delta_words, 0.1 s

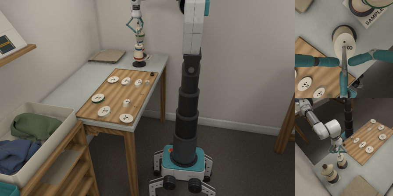R -95 589 1853, 0 100 0, 100 0 -9, 17, tips 0 -15 167, 13 7 168, -13 7 167. Base. Camera 1652, -1 55 84, 100 3 0

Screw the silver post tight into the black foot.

R away 1 ccw 36 close 1i500500500m500500500 B500500500
